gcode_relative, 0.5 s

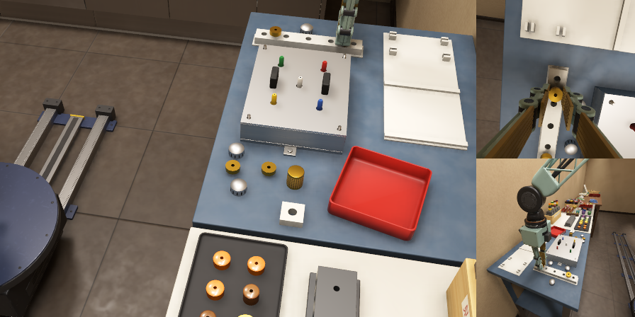R 985 274 49, 0 0 -100, -1 -100 0, 25. Camera 916 -806 782, -10 66 -74, 99 17 1

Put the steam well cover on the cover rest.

G91 G1 X0.2 Y0.6 Z-2.8 A0.3 B-0.1 C0.3 S38.1
